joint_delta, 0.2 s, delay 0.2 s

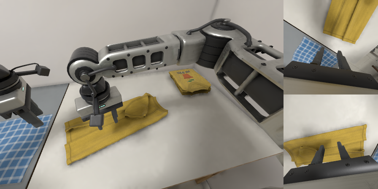R joints 97 7 -94 101 -85 85 -104, 351 51 907, 1 0 -100, -30 95 0, 42. L joints 111 62 -108 115 -80 87 -16, 395 263 935, 0 0 -100, -92 -39 0, 42. Torso joints 351. Base. Head -12 43. Camera 121 -17 1229, 72 -15 -68, -21 -98 0

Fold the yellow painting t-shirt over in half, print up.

R497444495482476485539500 L472469492461486474641500 B500500500
